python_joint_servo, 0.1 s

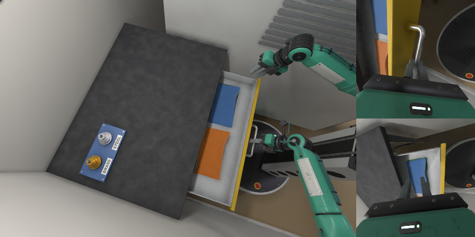R joints -23 -4 -11 131 -7 -88 87, 358 -165 918, 34 6 -94, -93 -15 -35, 26. L joints -22 21 -59 104 -44 -67 -5, 202 82 743, 55 8 -83, -82 -14 -55, 12. Torso joints 829. Base. Camera 479 386 1606, 13 -26 -96, -89 -46 0
right.servo_j([-0.400, -0.066, -0.196, 2.281, -0.121, -1.540, 1.525])
right.gripper.move(0.026)
left.servo_j([-0.391, 0.374, -1.032, 1.810, -0.766, -1.174, -0.095])
left.gripper.move(0.012)
torso.move(0.829)
base.move(0.000, 0.000, 0.000)

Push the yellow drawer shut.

right.servo_j([-0.399, -0.066, -0.195, 2.280, -0.121, -1.541, 1.525])
left.servo_j([-0.334, 0.377, -1.016, 1.808, -0.706, -1.174, -0.134])
left.gripper.move(0.000)
